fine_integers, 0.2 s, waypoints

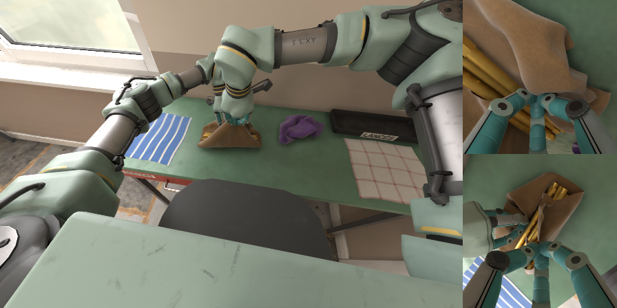R 471 59 885, 29 3 -96, -95 -11 -29, 0, tips 0 -7 147, 7 3 149, -2 4 148. L 544 97 758, -33 -25 -91, 94 0 -34, 0, tips 0 3 147, 6 -5 148, -4 -6 147. Base. Head 10 56. Camera 96 13 1248, 55 10 -83, 17 -99 0
47089,5922,88530,-21777,19327,-2878,0,0,-741,14749,689,274,14902,-227,407,14803,54381,9655,75816,-20859,-21720,6477,0,0,275,14682,583,-455,14844,-399,-607,14710,0,0,0,1727,9759

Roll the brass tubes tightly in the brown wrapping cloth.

48197,5838,88459,-21793,19331,-2854,5245,0,2486,12347,-3360,-1922,10842,3445,-1938,10848,54452,9610,75883,-20859,-21718,6479,5216,0,-2740,12281,-3314,1928,10986,3097,1781,11170,1,-64,-1,1724,9758
